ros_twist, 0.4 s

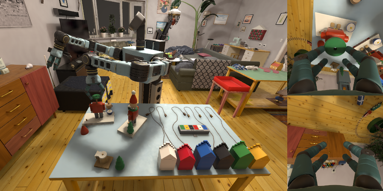R 554 -388 303, 45 -12 -88, 47 87 13, 40, tips 18 -28 131, 19 28 131, -19 27 131, -19 -27 131. L 468 28 201, 9 19 -98, -89 46 1, 47, tips 18 32 131, 19 -32 131, -19 -27 131, -19 27 131. Base. Camera 790 694 607, -66 -57 -49, -67 74 5

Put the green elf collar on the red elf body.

right_twist: {linear: {x: 0.000, y: 0.000, z: 0.000}, angular: {x: 0.00, y: 0.00, z: 0.00}}
right_gripper: {position: 0.039}
right_thumb: {thumb_x: 0.000, thumb_y: 0.000, thumb_z: 0.000}
right_index: {index_x: 0.000, index_y: 0.000, index_z: 0.000}
right_middle: {middle_x: 0.000, middle_y: 0.000, middle_z: 0.000}
right_ring: {ring_x: 0.000, ring_y: 0.000, ring_z: 0.000}
left_twist: {linear: {x: 0.000, y: 0.001, z: -0.004}, angular: {x: -0.01, y: -0.01, z: -0.02}}
left_gripper: {position: 0.032}
left_thumb: {thumb_x: 0.000, thumb_y: 0.000, thumb_z: 0.000}
left_index: {index_x: 0.000, index_y: 0.000, index_z: 0.000}
left_middle: {middle_x: 0.000, middle_y: 0.000, middle_z: 0.000}
left_ring: {ring_x: 0.000, ring_y: 0.000, ring_z: 0.000}
cmd_vel: {linear: {x: 0.000, y: 0.000}, angular: {z: 0.000}}
